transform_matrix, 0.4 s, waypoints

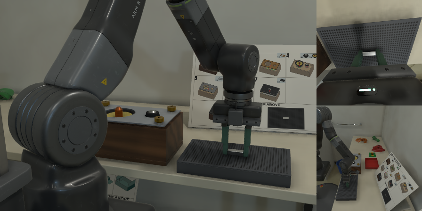R 441 -240 44, 0 0 -100, 0 -100 0, 39. Base. Camera -392 -328 381, 91 32 -26, 32 -95 -1
matrix: 1.000 -0.002 0.002 0.441 -0.002 -1.000 0.001 -0.240 0.002 -0.001 -1.000 0.044; gripper: 0.039
base: 0.000 0.000 0.000

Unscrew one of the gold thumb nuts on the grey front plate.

matrix: 1.000 -0.006 0.002 0.442 -0.006 -1.000 -0.002 -0.240 0.002 0.002 -1.000 0.050; gripper: 0.056
